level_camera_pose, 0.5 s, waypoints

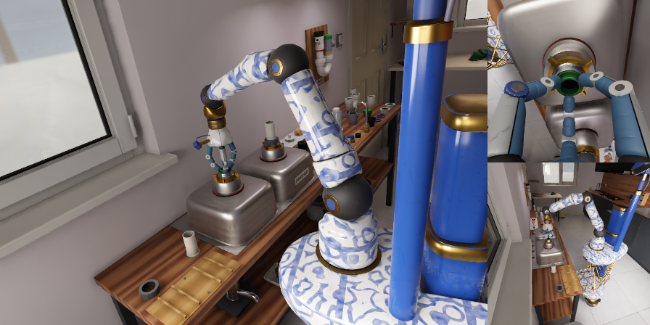R -136 479 1014, -1 100 0, -19 -1 98, 29, tips 0 -20 146, 21 12 146, -20 12 146. Base. Camera 688, -6 42 91, 99 14 0
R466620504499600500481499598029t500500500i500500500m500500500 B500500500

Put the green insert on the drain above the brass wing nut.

R466620504499600500481500598042t500491501i504503500m494503500
